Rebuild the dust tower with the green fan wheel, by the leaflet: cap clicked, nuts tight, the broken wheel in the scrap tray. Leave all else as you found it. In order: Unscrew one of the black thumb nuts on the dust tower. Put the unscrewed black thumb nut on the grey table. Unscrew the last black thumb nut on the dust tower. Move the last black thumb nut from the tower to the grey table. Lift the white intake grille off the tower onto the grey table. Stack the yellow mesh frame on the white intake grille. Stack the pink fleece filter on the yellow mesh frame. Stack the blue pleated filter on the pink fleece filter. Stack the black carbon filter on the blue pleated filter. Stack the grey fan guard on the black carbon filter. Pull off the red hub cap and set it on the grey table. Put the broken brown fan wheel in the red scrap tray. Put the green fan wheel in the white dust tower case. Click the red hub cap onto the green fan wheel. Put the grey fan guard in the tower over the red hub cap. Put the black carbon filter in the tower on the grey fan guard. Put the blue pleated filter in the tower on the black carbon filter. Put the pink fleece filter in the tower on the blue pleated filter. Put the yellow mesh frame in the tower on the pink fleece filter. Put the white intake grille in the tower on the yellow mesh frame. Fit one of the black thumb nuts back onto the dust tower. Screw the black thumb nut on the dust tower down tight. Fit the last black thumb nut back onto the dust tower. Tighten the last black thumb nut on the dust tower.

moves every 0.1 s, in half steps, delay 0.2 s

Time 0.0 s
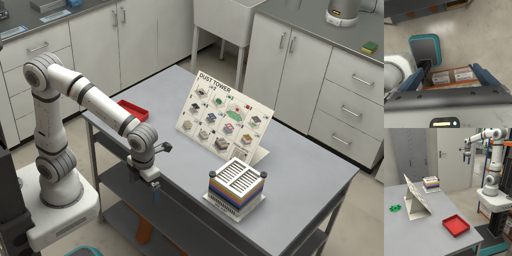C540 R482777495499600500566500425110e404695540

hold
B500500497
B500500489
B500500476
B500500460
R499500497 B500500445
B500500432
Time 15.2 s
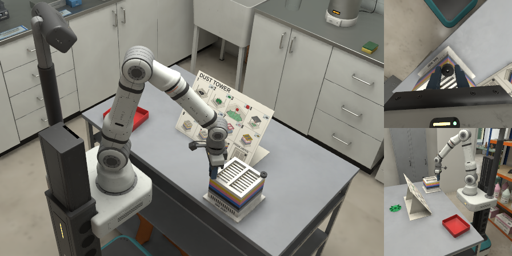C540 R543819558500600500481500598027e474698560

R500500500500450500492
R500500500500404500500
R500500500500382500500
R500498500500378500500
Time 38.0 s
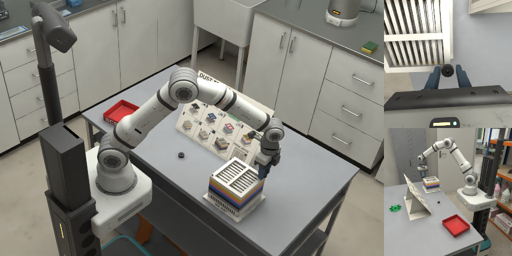C540 R593819560500600499585501552035e511716561

R498500499501624498500
R498498499502624501500
R500498500502624501500
R500500500502624501500
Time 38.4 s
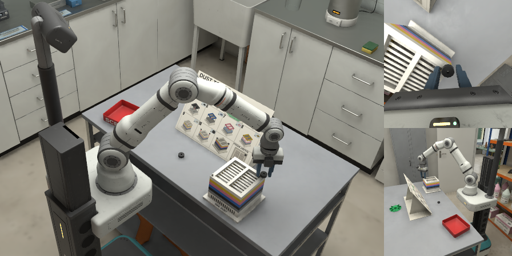C540 R593819560500600500594500466035e511716561

R500500500500624500500
R500500500500624500500
R500500500502622501500
R500500500502622501500
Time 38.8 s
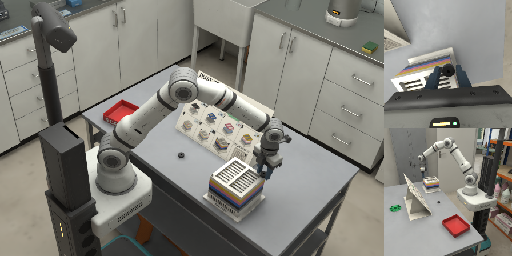C540 R593819560500600500531500405035e511716561

R500498500502624501500
R500498500500624500500
R500500500500624500500
R500500500500624500500
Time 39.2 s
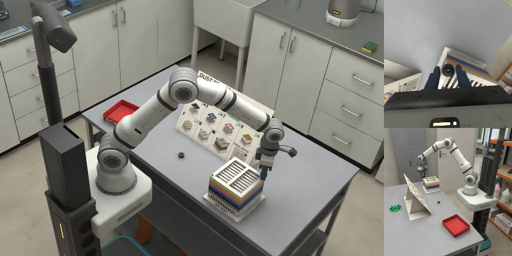C540 R593819560500600500445500416035e511716561

R500500500502624501500
R500500500502622501500
R500500500500622500500
R500500500500624500500
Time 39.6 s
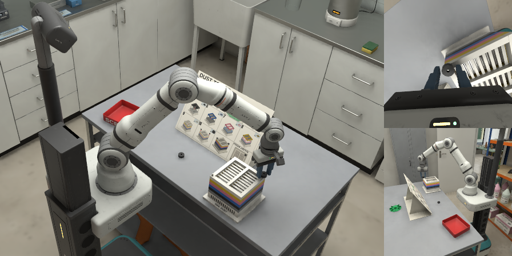C540 R593819560500600500400500491035e511716561

R500498500500624500500
R500498500500624500500
R500500500500624500500
R500500500501614498500
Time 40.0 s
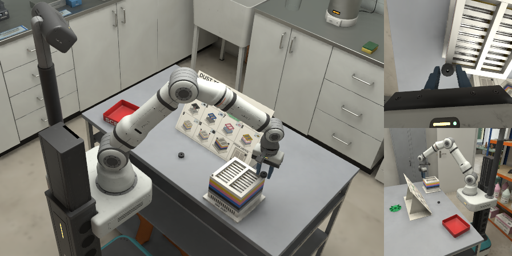C540 R593819560500600500423500564035e511716561

R498500499501574498500
hold
hold
hold
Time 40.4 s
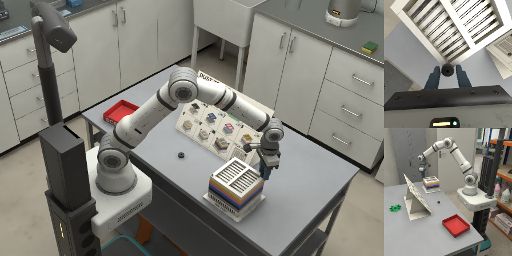C540 R593819560501600500479500598035e511716561

R500500500500500500484
hold
hold
hold
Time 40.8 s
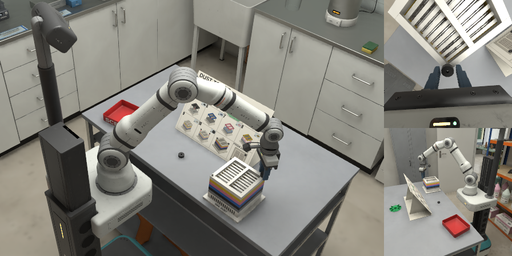C540 R593819560501600500479500598027e511716561

hold
hold
R501500503500472500490
R501498503499424502500
R501498503499390502500
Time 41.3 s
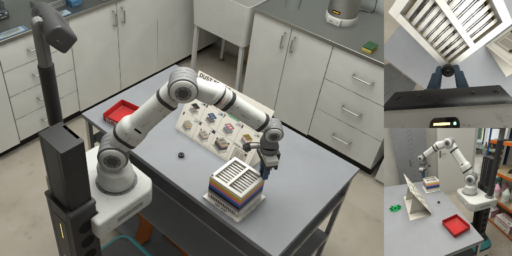C540 R593819560501600500465500594027e511716561

R501498503500378500500
R501498503500376500500
R501498503500374500500
R501498503500374500500
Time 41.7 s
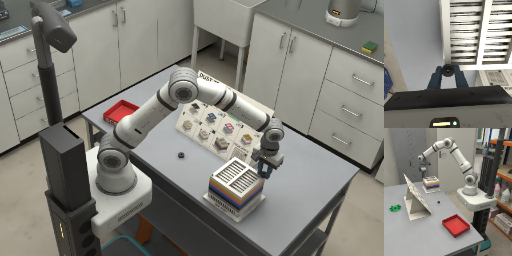C540 R593819560500600500410500544027e511716561

R501498503500376500500
R499498502500376500500
R499498502500374500500
R499498502500374500500
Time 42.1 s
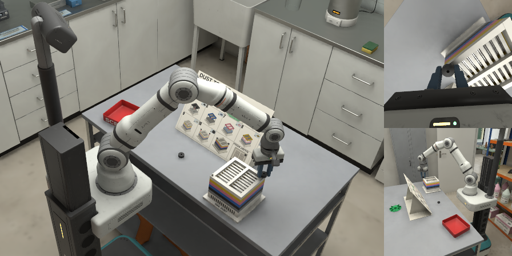C540 R593819560500600500415500448027e511716561

R499498502500374500500
R499498502500376500500
R499498502501376498500
R499498502499376497500
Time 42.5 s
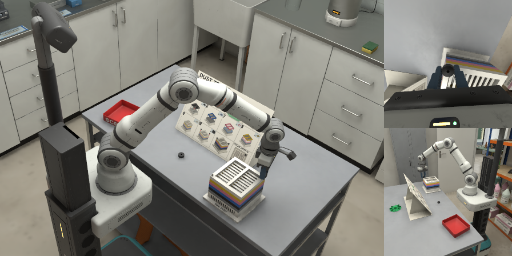C540 R593819560499600500488500401027e511716561

R499498502498376499500
R499498502498376499500
R499498502498374499500
R499498502498376499500
